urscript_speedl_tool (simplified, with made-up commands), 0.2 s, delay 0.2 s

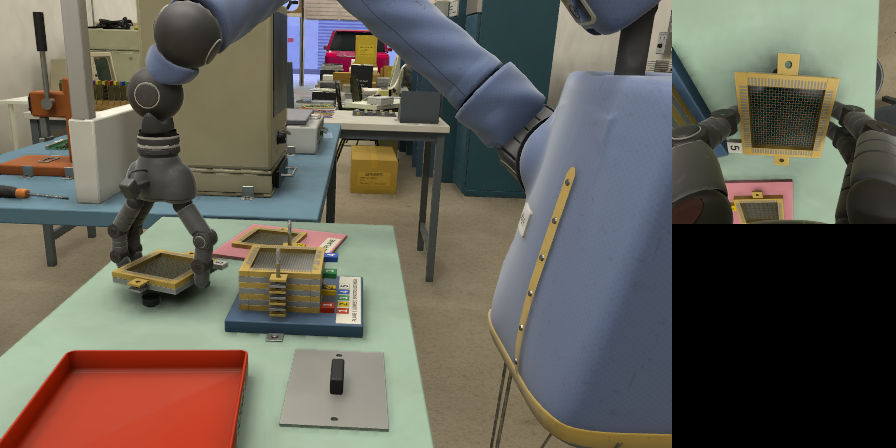R -254 337 859, 0 100 0, -93 0 36, 106, tips 0 -65 177, 15 64 178, -15 64 179. Base. Camera 379, 1 29 96, 100 -3 0

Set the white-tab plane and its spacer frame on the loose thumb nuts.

speedl(in_tool([-0.001, 0.003, 0.024, 0.00, 0.00, 0.00]), a=5)
rq_move(102)
set_thumb([0.000, 0.000, 0.000])
set_index([0.000, 0.000, 0.000])
set_middle([0.000, 0.000, 0.000])
set_base([0.000, 0.000, 0.00])
